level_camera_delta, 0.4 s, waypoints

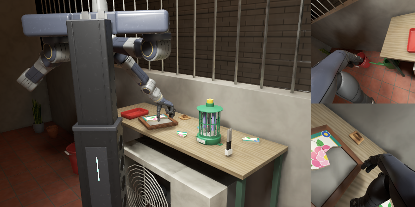R 42 500 1466, 1 100 1, 82 -1 58, 73, tips 15 3 125, 23 91 125, 6 91 125, -10 40 66, -21 39 60. L -445 238 1569, 0 100 0, -8 0 -100, 96, tips 15 12 123, 21 -106 124, 4 -106 125, -13 -107 122, -28 -104 102. Base. Camera 568, -1 27 96, 100 3 0

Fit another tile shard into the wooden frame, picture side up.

R533500455500554500501t500500500i500500500m500500500r500500500l500500500 L500500500500500500500 B500500500
